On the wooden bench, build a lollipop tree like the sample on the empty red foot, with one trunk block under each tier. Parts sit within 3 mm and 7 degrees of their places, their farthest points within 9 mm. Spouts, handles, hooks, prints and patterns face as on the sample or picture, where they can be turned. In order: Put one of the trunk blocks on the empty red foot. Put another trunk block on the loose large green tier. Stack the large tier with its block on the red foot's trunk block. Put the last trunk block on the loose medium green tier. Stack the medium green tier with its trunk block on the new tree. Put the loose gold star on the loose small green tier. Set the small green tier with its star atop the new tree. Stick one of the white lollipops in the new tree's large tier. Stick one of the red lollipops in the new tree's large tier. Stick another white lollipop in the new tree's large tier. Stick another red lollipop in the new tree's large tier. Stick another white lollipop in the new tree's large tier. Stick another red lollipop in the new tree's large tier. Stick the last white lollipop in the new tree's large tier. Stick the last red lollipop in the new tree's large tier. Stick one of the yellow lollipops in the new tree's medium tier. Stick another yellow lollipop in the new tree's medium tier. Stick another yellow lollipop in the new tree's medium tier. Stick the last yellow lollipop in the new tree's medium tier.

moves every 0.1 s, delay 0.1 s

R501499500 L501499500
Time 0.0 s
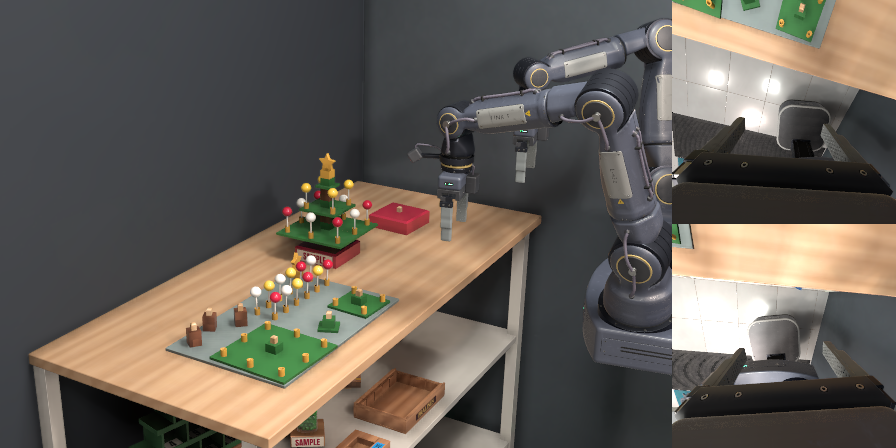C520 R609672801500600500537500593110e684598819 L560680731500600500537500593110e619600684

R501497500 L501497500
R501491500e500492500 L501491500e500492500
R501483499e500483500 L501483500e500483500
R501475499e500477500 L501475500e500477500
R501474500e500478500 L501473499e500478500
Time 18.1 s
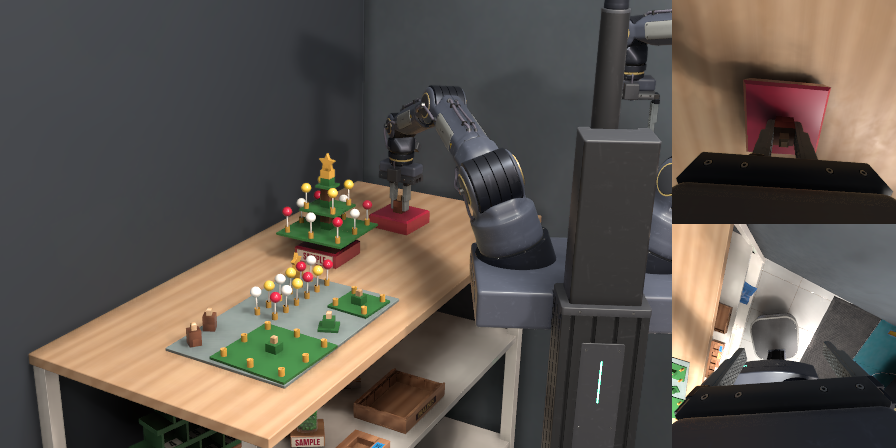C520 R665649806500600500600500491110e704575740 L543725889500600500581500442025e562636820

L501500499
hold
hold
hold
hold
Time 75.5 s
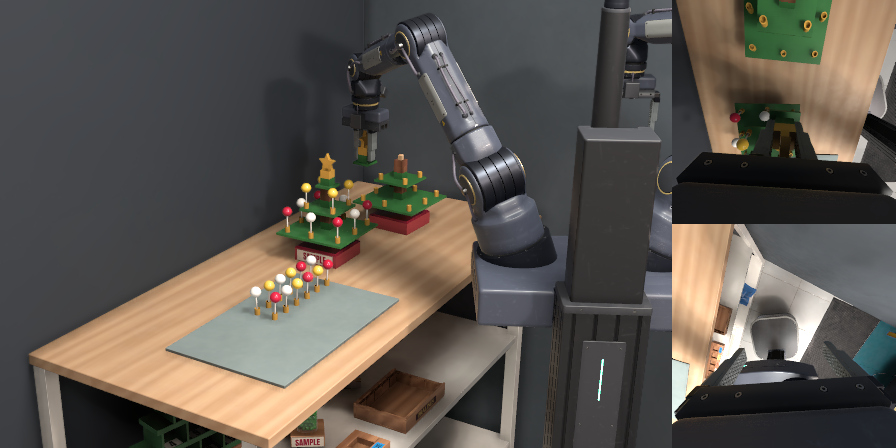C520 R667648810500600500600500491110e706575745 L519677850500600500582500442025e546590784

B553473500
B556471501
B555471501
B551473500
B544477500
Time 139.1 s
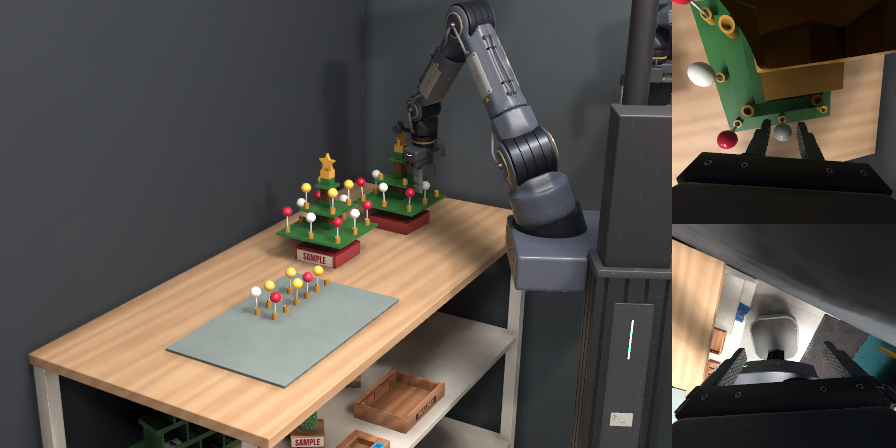C520 R692649850500600500600500492110e731575784 L559707877506599513574487567037e576588825

L499490498
L498481496
L496471490500499500500
L493467482499497500500
L486474468499493500500
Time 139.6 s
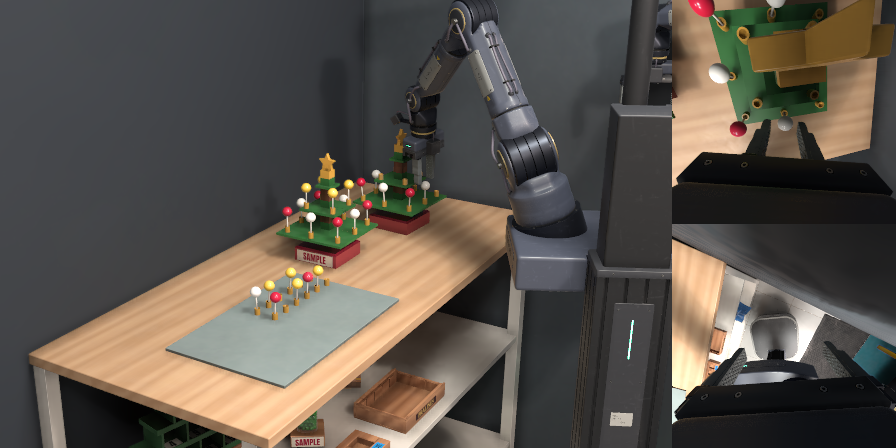C520 R692649850500600500600500491110e731575784 L558700876506599513573487567037e577585820

L480488456499490501500
L476501448498487501500
L475507447498486501500
L474510448498486500500
L473510448498486501500
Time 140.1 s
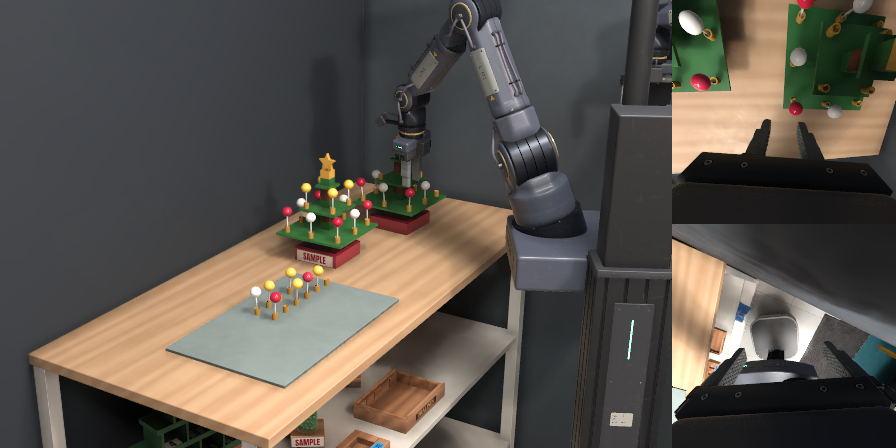C520 R692649850500600500600500492110e731575784 L546695852502599511558490581037e576579804

L473510448498486501500
L473510449498486501500
L471510448498486501500
L470510450498486501500
L469510450498486501500
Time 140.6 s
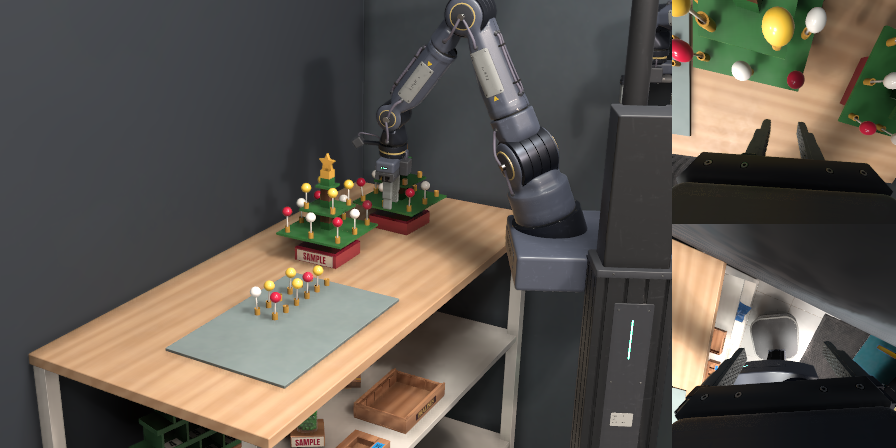C520 R692649850500600500600500491110e731575784 L531701827499600508537493593037e573579799

L468510450498486501500
L468510452498486501500
L467510453498486501500
L466510452498486501500
L466510453499486501500
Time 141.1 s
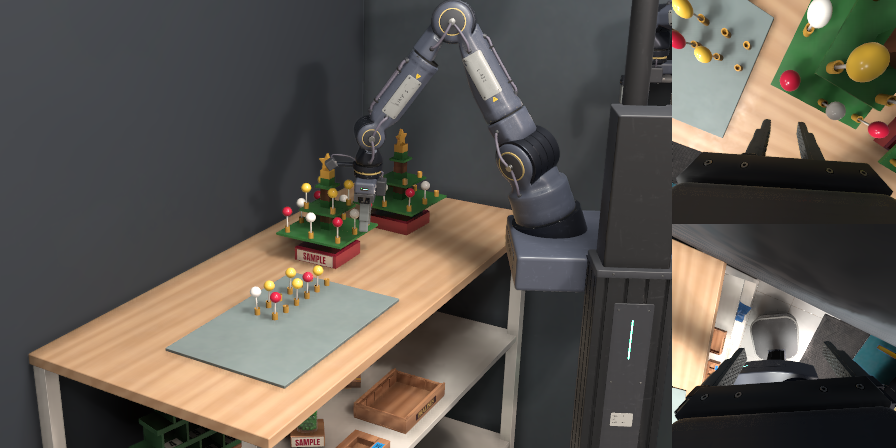C520 R692649850500600500600500491110e731575784 L514706802496600504512496599037e564584802

L465510453499486501500
L464510454498486501500
L464510456498486501500
L464509456498487501500
L465509458498490501500
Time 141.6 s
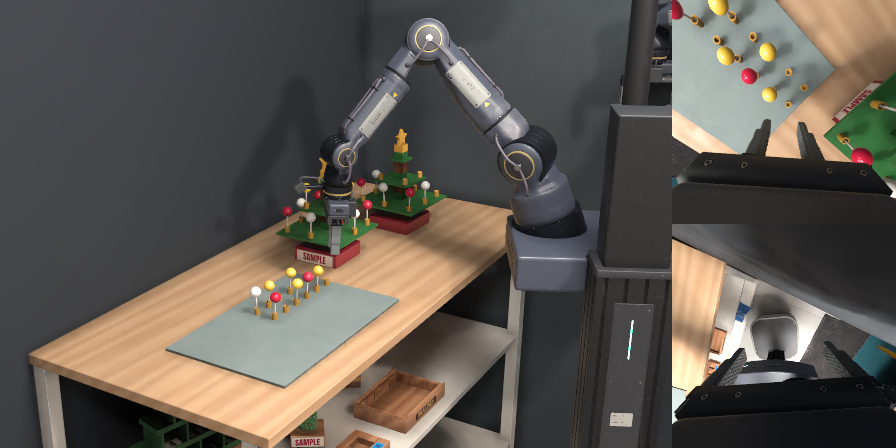C520 R692649850500600500600500492110e731575784 L495712779494600500487499599037e549595802

L469508464499493501500
L478505474
L486503483
L494501493500500501500
L499500497
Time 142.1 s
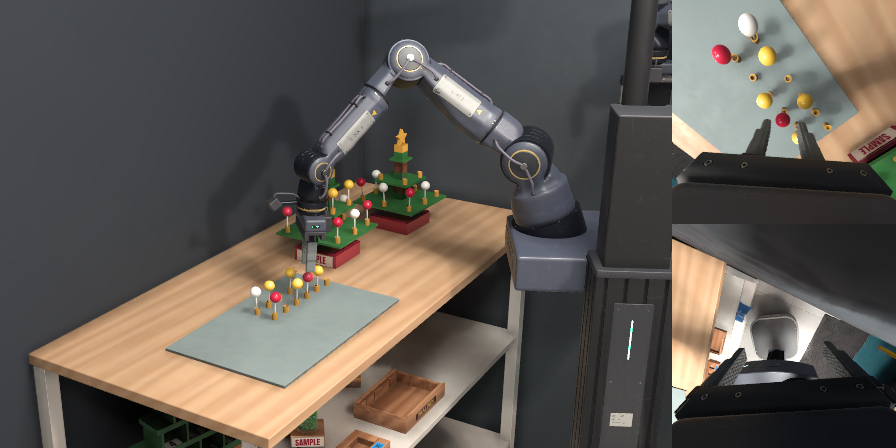C520 R692649850500600500600500492110e731575784 L483715765494600499479500598037e538607798

hold
hold
hold
hold
hold
L501499500
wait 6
L501513499
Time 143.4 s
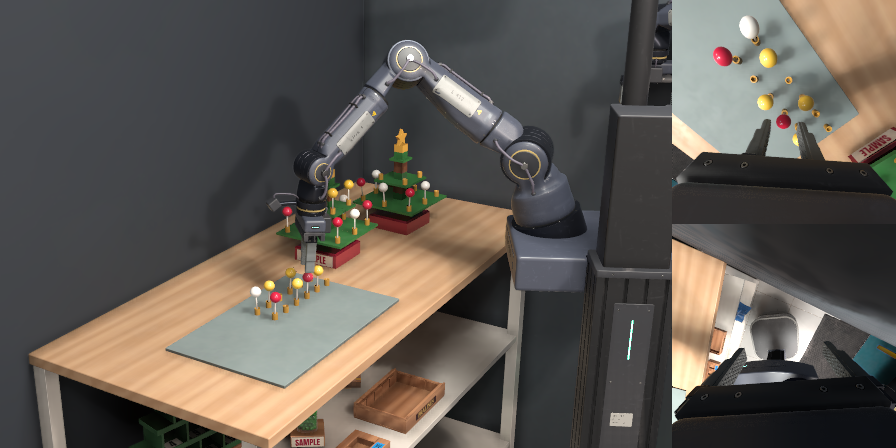C520 R692649850500600500600500492110e731575784 L483715765493600499479500598037e538607798

L501526499
L501524499
L501513500
L500503499
L501500499
